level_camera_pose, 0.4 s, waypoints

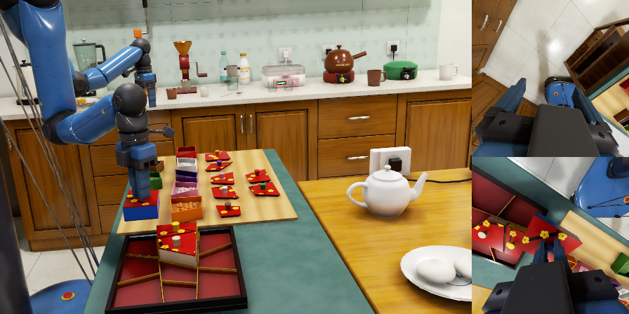R -247 411 1044, 0 100 0, -72 0 69, 16. L -385 362 1925, 0 100 0, 57 0 -82, 94. Base. Camera 531, -2 31 95, 100 5 0
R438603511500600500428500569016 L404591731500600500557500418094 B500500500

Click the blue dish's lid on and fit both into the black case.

R438602512500600500428500569000 L404591732500600500557500418094 B495491500
